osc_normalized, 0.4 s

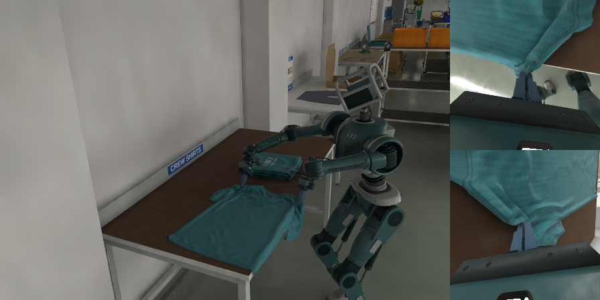R 572 -302 833, 36 54 -76, 56 53 64, 2. L 325 -46 826, 37 21 -90, -65 -63 -42, 3. Base. Camera 1028 1612 1829, -17 -91 -37, -98 20 -5

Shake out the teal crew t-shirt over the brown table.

[-0.116, -0.110, -0.007, -0.032, 0.104, 0.035, 1.00, -0.117, -0.114, -0.009, -0.050, 0.014, -0.010, 0.91, 0.000, 0.000, 0.000]
